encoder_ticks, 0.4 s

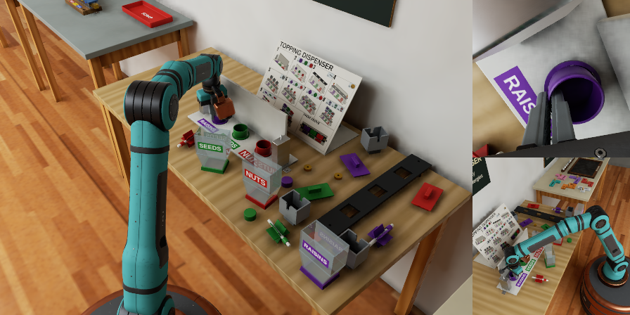R joints -44 24 88 0 67 145, 648 562 37, 0 1 -100, 98 -20 0, 4. Base. Camera -52 -683 1000, 41 65 -64, 82 -56 -4
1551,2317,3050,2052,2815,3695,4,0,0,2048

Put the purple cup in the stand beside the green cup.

1551,2318,3049,2052,2817,3695,15,0,0,2048
